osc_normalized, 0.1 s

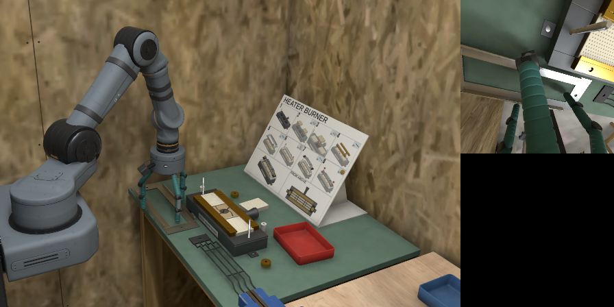R 446 235 10, -1 1 -100, 86 -51 -1, 128. Base. Camera -110 -1090 826, 46 79 -40, 87 -49 3

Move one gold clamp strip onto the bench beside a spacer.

[0.003, -0.005, 0.072, -0.002, 0.002, -0.007, -1.00, 0.000, 0.000, 0.000]
